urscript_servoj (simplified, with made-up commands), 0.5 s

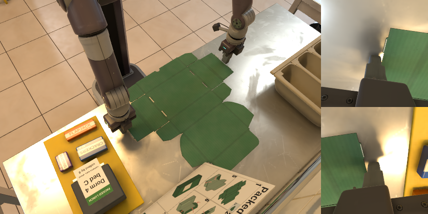R joints 9 64 16 72 -3 27 -9, 515 -267 12, 1 -3 -100, 4 -100 3, 0. L joints 10 61 19 75 -4 25 -5, 498 275 12, 0 2 -100, 3 -100 -2, 0. Torso joints 833. Base. Camera 839 -371 776, -36 31 -88, 60 80 4
right: servoj([0.1595, 1.1174, 0.2869, 1.2552, -0.0604, 0.4738, -0.1493])
right: rq_move(255)
left: servoj([0.1774, 1.0651, 0.3371, 1.3039, -0.0615, 0.4335, -0.0929])
left: rq_move(255)
set_torso([0.833])
set_base([0.000, 0.000, 0.0000])

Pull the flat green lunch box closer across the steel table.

right: servoj([0.1538, 1.0747, 0.3250, 1.3186, -0.0470, 0.4176, -0.1516])
left: servoj([0.1662, 1.0346, 0.3695, 1.3549, -0.0370, 0.3841, -0.0990])
left: rq_move(254)
set_torso([0.832])
set_base([0.000, 0.000, -0.0003])
